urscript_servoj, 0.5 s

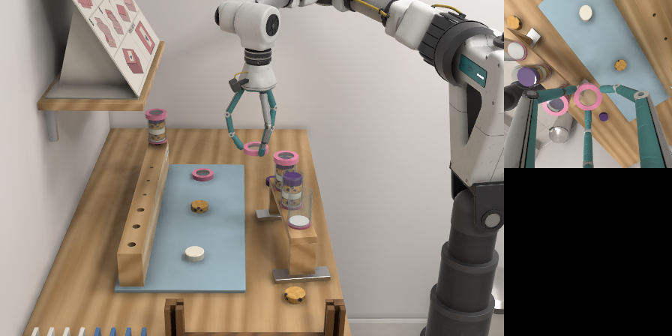R joints 114 62 -112 111 -81 85 -57, 445 -253 199, 1 0 -100, 24 -97 0, 53, tips 0 -32 199, 28 17 199, -29 17 199. Torso joints 410. Base. Camera 685 1235 868, -14 -89 -43, -99 15 1
servoj([1.9817, 1.0763, -1.9497, 1.9328, -1.4198, 1.4819, -0.9999])
rq_move(177)
set_thumb([0.000, -0.032, 0.199])
set_index([0.028, 0.017, 0.199])
set_middle([-0.029, 0.017, 0.199])
set_torso([0.410])
set_base([0.000, 0.000, 0.0000])

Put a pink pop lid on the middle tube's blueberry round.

servoj([2.0403, 0.8907, -1.8672, 2.0808, -1.2978, 1.4971, -0.6777])
rq_move(199)
set_thumb([0.000, -0.025, 0.198])
set_index([0.018, 0.011, 0.197])
set_middle([-0.020, 0.012, 0.197])
set_torso([0.413])
